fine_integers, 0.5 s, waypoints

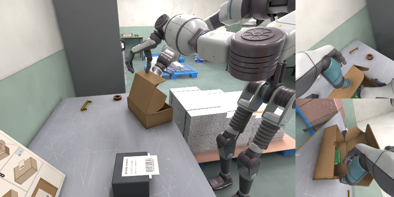R 609 -278 101, 66 -11 -75, 34 93 16, 47, tips 22 26 153, 30 93 155, 6 93 154. L 648 -246 256, 8 -3 -100, -95 29 -8, 58, tips 21 -16 153, 30 -96 155, 6 -95 155. Base. Camera 892 564 496, -30 -84 -44, -94 34 -2
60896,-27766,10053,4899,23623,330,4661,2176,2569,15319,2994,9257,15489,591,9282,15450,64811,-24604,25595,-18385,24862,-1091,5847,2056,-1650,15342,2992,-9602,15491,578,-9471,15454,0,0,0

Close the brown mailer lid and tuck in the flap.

60990,-27939,9299,4951,23656,393,5750,2668,1480,15418,2992,9263,15487,593,9288,15446,64450,-24130,22651,-19142,23298,-2223,3337,2132,-2979,15293,2990,-8347,15462,579,-8418,15451,4,1,0
